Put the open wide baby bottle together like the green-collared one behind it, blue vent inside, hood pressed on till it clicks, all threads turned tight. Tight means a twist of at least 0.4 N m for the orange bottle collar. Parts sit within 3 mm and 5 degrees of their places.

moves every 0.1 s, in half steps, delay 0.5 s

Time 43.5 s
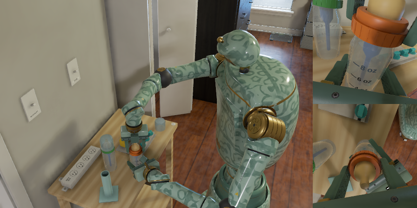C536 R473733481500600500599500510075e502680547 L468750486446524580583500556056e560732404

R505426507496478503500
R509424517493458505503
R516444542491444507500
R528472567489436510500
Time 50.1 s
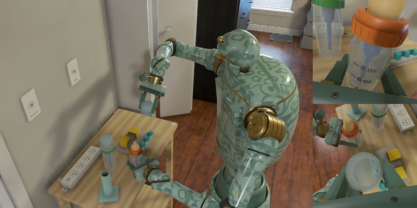C536 R482706512471583453415500553056e510672605 L468750486445524580582500557056e560732404

R475560439
R485568468
R494558489
R498536500
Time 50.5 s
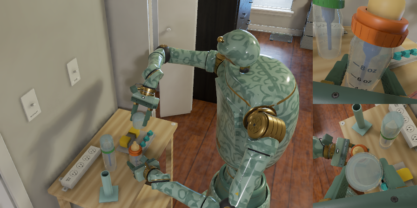C536 R473707487470584454417500556056e501672583 L468750486445524580582500557056e560732404

hold
hold
hold
R508504503
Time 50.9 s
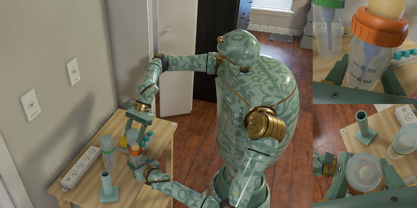C536 R469719479468583454418500557056e500679574 L468750486445524580582500557056e560732404

R515510504
R510518503
R504522501
R502522500
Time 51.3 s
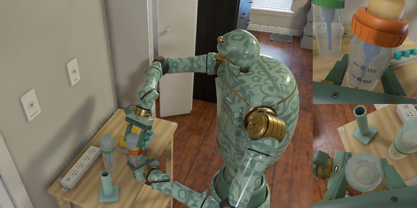C536 R469721479468583454418500557058e500680575 L468750486445524580582500557056e560732404

R502516500
R500510500
hold
hold
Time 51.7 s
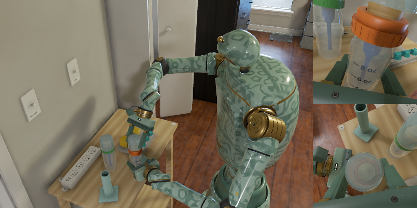C536 R471725479468583454418500557058e501682575 L468750486445524580582500557056e560732404

hold
R500498500500502500492
hold
hold
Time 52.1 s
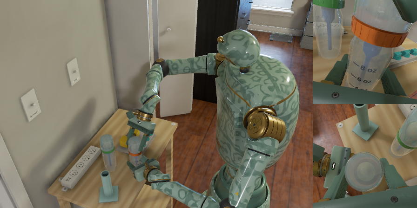C536 R471726479468583454418500557058e501683575 L468750486445524580582500557056e560732404

hold
R502504500
R502512500
R502520502
R500528502
R500532500
R502532500504500497500
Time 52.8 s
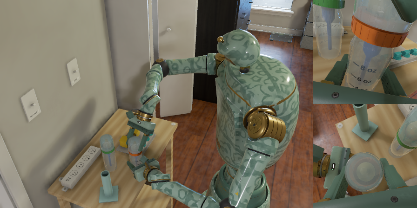C536 R471727479467583454419500558058e501683575 L468750486445524580582500557056e560732404

R500526500
R500514500
R500506500
R500498500
